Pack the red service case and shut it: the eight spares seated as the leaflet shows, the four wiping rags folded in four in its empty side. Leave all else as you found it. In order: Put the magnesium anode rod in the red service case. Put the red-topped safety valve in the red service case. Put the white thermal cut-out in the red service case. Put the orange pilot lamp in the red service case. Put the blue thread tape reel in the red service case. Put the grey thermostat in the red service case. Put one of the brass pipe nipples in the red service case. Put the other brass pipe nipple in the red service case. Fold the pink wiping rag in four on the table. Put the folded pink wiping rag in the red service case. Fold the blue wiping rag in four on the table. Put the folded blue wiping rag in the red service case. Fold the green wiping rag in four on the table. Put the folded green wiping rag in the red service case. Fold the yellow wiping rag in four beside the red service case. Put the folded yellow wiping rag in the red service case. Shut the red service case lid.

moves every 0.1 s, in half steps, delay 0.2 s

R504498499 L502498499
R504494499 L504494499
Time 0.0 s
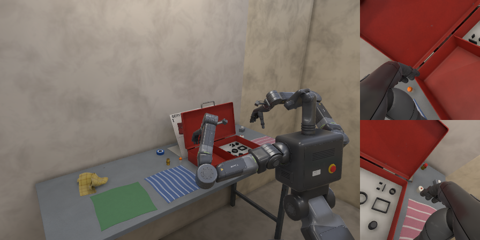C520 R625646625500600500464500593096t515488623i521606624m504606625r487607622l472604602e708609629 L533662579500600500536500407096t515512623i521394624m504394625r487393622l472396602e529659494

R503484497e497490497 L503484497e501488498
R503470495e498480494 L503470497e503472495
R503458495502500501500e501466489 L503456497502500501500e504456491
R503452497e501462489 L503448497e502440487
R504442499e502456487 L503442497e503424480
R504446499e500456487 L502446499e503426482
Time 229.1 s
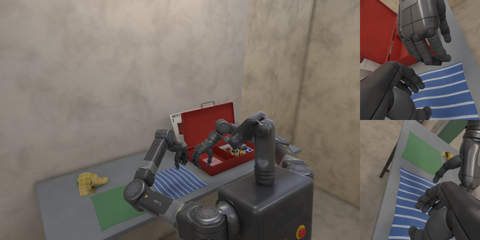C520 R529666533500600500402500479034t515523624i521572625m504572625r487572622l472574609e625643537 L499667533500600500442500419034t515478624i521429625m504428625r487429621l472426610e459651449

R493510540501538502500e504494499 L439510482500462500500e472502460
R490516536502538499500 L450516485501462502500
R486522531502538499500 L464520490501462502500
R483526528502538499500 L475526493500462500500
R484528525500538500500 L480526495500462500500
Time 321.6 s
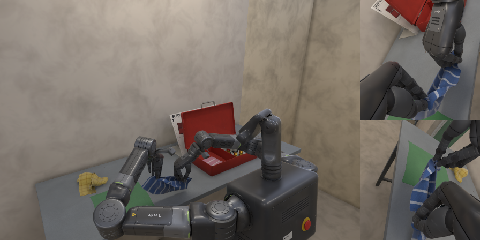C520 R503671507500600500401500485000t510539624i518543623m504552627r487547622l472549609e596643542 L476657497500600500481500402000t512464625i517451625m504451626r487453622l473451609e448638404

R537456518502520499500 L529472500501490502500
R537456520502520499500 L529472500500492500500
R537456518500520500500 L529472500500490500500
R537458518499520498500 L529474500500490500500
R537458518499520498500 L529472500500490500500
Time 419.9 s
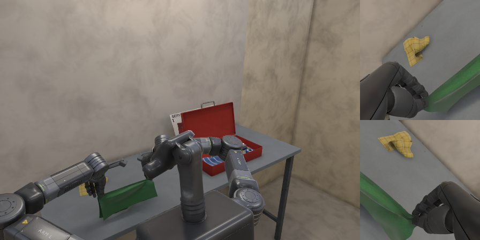C520 R464664500500600500435501576000t514542625i521554626m504552626r487547622l472549609e556627500 L417664470500600500546500411000t515462625i521449626m505451625r488453622l472451609e387615380

R535498448498500499500 L534498446498500499500
R535498448 L535498448
R537498448e518488497 L535500448
R537500448499500498500 L536500446
R537500448 L536500446498502499500e501488481
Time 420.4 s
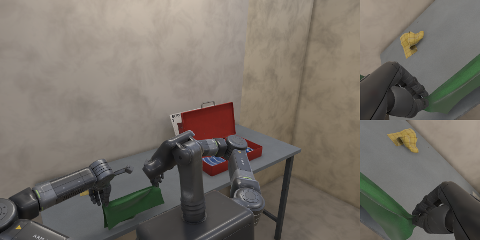C520 R471664489501600499435501576000t514542625i521554626m504552626r487547622l472549609e560627499 L425664458500600499546499411000t515462625i521449626m505451625r488453622l472451609e385615375

R534504451 L534502451
R531508456498498499500 L531508456498500499500
R522524469494500495500 L523522466497500497500
R515540479492500494500 L516538477493500496500
R507554488492500494500 L509552487490500495500
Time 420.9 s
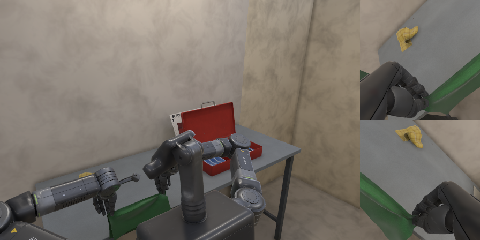C520 R480666476502600498435503576000t514542625i521554626m504552626r487547622l472549609e563625499 L434666445501600498546498411000t515462625i521449626m505451625r488453622l472451609e385613371

R505558494493498496500 L504558493492500494500
R504560499493500496500 L501560498493500496500
R501560502494500495500 L500560500494500495500e493528512
R497556505495500497500 L497556505495500497500e497524511
R493552510495500497500e499524502 L493554510497500497500e498524509
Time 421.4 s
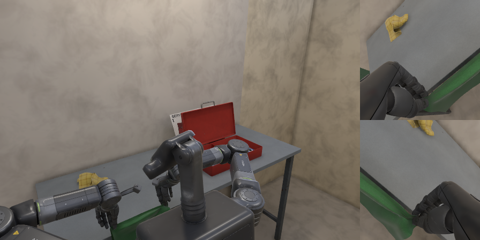C520 R482679474506599491435511575000t514542625i521554626m504552626r487547622l472549609e563632500 L435679442505599491545490411000t515462625i521449626m505451625r488453622l472451609e384619373

R486540523 L485540521498500499500
R477524536 L476526532498500499500
R473516543 L471516542
R468508549500500500500 L466510547
R466506549 L466506549
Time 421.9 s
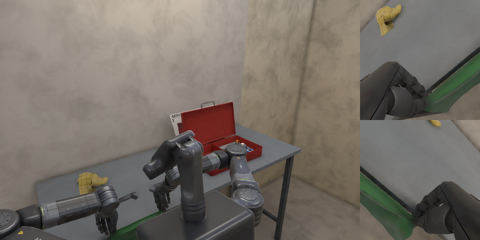C520 R478690479508599489435514575000t514542625i521554626m504552626r487547622l472549609e562638500 L432690448508599488545486412000t515462625i521449626m505451625r488453622l472451609e383624376

R466506549499500498500 L466504549500500500500
R467504551499500498500 L466504549
R467504551498500499500e479498500 L465504552498500499500e505500526
R467502551498500499500 L465504552498500499500e510496528
R467502551496500499500 L465502552497500497500e511500530
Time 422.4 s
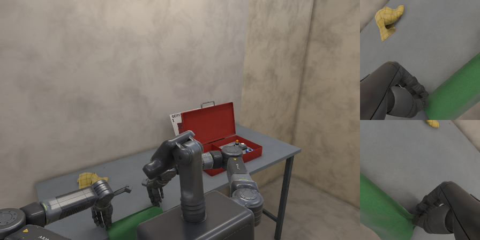C520 R470692492510599487435516575000t514542625i521554626m504552626r487547622l472549609e558640501 L423693460508599487545485412000t515462625i521449626m505451625r488453622l472451609e384627380

R467502551496500499500 L465502550497500497500
R465504552495500497500 L463502552497500497500
R465502552497500497500 L465502550495500497500
R466502549497500497500 L465502552495500497500
R466502549497500497500 L465502552
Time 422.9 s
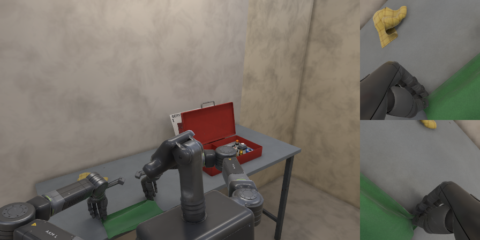C520 R462694503511598484436520574000t514542625i521554626m504552626r487547622l472549609e552640501 L415694472511598484544481412000t515462625i521449626m505451625r488453622l472451609e386628387

R468502549495500497500 L466502549498500499500
R474500541 L474500539498500499500
R481498528 L481500528498500499500
R491498513500500500500 L491498513
hold
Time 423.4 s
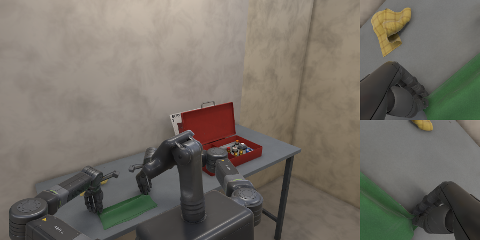C520 R453695516514597480436525573000t514542625i521554626m504552626r487547622l472549609e542642500 L407695485513597480544476413000t515462625i521449626m505451625r488453622l472451609e390631396

hold
hold
hold
R500496500t503520492i499489495m500495497r500503500l499503500 L500496500t502480492i499511496m499503498r499497500l499497501
R500494500t501501498i500503499m499508499r499514502l498512501 L500494500t501497497i500495500m499490500r499486501l498487502
R502492499t501481500i500518500m500518500r499523502l499524501 Lt500515499i500480500m499475502r499476501l499476501
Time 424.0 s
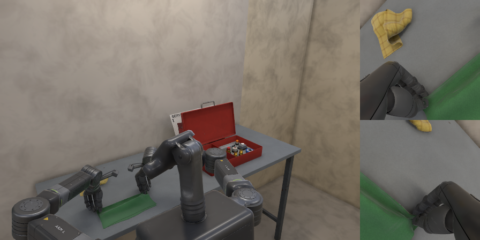C520 R452695517514597480436525573000t514542625i521554626m504552626r487547622l472549609e540642499 L406695486513597480544476413000t515462625i521449626m505451625r488453622l472451609e391631398

Rt501476500i500524500m500521500r500522500l501525500 L501494498t500521500i500476500m500479501r500475501l501475499
R500496500t500476500i500518499m500516500r501513498 L500494500t500521501i500479498m500488499r501485499l502484498
R498496501t500488499i500507499r501508498l502508499 L499496502t500511500m500493498r501492499l502492499
R495496506t500496499r501505499 L497496505t500504500i500497499m500495499
R495496510 L494496508e507494510
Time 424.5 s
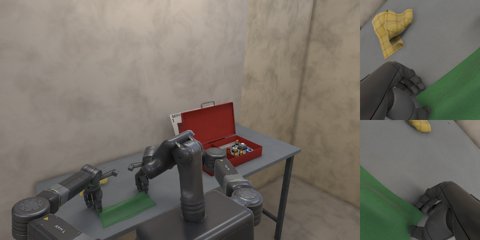C520 R452694518514597480436525573039t515521625i521576626m504574626r487572622l472576610e540642499 L406694486513597480544476413036t515479624i521427626m504429626r487426623l472424610e391631398

R491494513 L491494513
R491490513 L492490515t500499500
R493482510 L493482512
R494470508 L494470508
R497456503e491474498 L499456502
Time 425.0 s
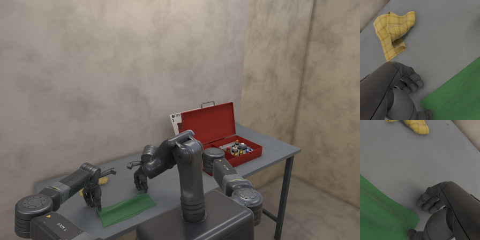C520 R450693520514597480436525573044t515518624i521576625m504576626r488577622l473578610e538641499 L404694489513597480544476413044t515483624i521424625m504424625r488423622l473421610e392630400

R502450499 L502452499
R507460490502492501500 L505460496502506499500
R510476478504484505500 L508474493506516500500
R514482469507476508500 L514482490509524502500
R516480462507472510500 L516480489511530503500
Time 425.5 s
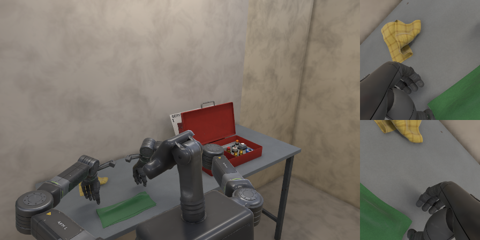C520 R450684521514597480435524572044t515518624i521576625m504576626r488577622l473578610e537636499 L403685490513597480543476413044t515482624i521424625m504424625r488423622l473421610e393627400

R517478458507468510500 L518476489511532503500
R519478457507468508500 L517478487511532503500
R519478457507468508500 L517478487511532503500e488496474
R517480458505468509500 L516478489513532502500
R517480458505466511500 L516476489513532502500
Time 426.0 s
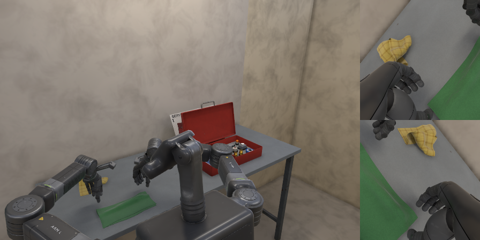C520 R453680512510599489418514555044t515518624i521576625m504576626r488577622l473578610e547637500 L406680488507599486520485403044t515482624i521424625m504424625r488423622l473421610e389627394

R519480457507468510500 L518478489511532503500
R519480459507468510500 L515478487511532503500
R517478460507468508500e531498499 L517480487511532503500
R515484466504474507500e525496499 L512484490509524502500
R512486476504482505500 L510486493506518500500
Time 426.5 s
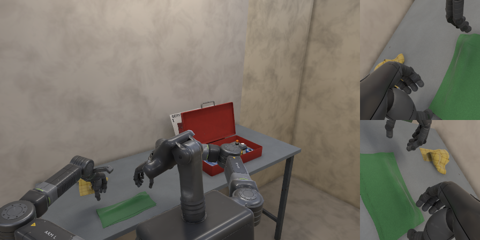C520 R457675502503600498405504531044t515518624i521576625m504576626r488577622l473578610e556638501 L410675486501600495493496400044t515482624i521424625m504424625r488423622l473421610e386628388

R506494486
L501496498502504499500
hold
hold
hold
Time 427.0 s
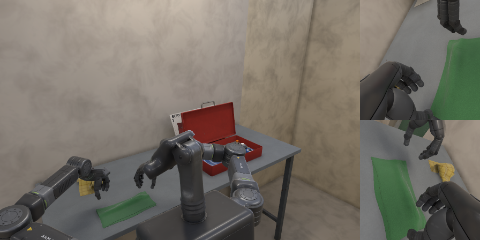C520 R459673498500600501402500518044t515518624i521576625m504576626r488577622l473578610e560637500 L412673485500600500480500402044t515482624i521424625m504424625r488423622l473421610e385629386

R496502493500490500500t500498501i500502500m500502500r500502500l500502500 L507502502500508500500t500502500i500498500m500498500r500498500l500498500
R490506488500482500500 L513506509500516500500
R484512482500474500500t500498500 L517512516498526501500m500498500
R481514478500468500500 L520516519499532502500
R478516475498464501500 L522516519501536502500
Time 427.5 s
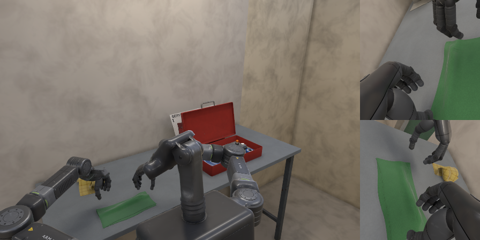C520 R458674496500600500401500511048t515516625i521578625m504578626r488578621l473580610e559638501 L413674486501600500472500404047t515484624i521422625m504422625r488421622l473420610e386630387

R479514477498464501500 L522516519500536500500
R480516475500466500500 L520514519500536500500e518518541
R480516475500466500500 L523516520500536500500e522516539
R480516475500464500500 L522516519500536500500
R478514475500464500500 L522516519500536500500
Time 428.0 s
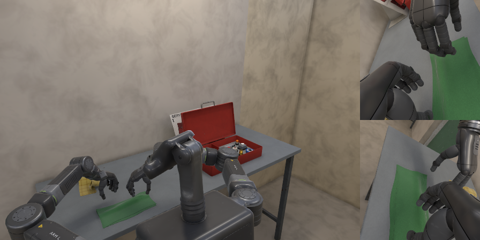C520 R452679491500600500402500481048t515515624i521578625m504578626r488578621l473580610e553642501 L418678491500600500445500416047t515484624i521422625m504422625r488421622l473419610e389635396

R480516475500466500500 L522518519501534502500
R478518475500466500500 L523518520501534502500
R477518478500468500500 L525518520501530502500
R474524476500472500500 L528524517500526500500
R473534479500484500500 L531536514500516500500
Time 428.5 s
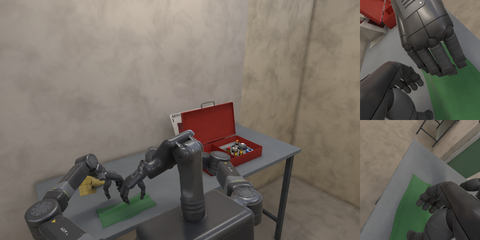C520 R447683485500600500412500453048t515515624i521578625m504578626r488578621l473580610e544646500 L423683497499600500423499437047t515484624i521422625m504422625r488421622l473419610e396640406

R474546483e471518494 L532546509
R485544490 L522544504e509518510
R494534495 L511532501
R499516498 L502514499
hold
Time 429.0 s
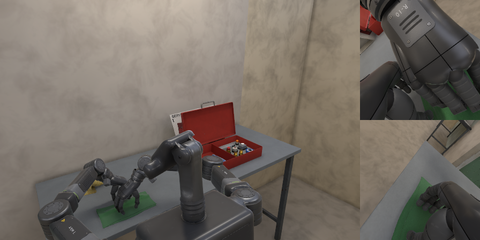C520 R441693481501600500417501444048t515515624i521578625m504578626r488578621l473580610e536651498 L429693500499600499417499444047t515484624i521422625m504422625r488421622l473419610e401645412

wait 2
L501498498
hold
R501500498 L501500498
R501502498 L501502498
R501504498 L501504498
R502504499 L501504498
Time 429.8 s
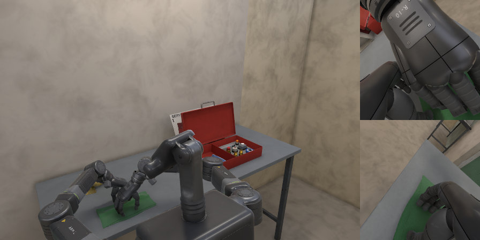C520 R441695481500600500417500444048t515515624i521578625m504578626r488578621l473580610e536652498 L429695500499600500417499444047t515484624i521422625m504422625r488421622l473419610e401646412

R502504499 L499504498
R502504499 L499504498
R501506498 L502506499
L502506499
hold
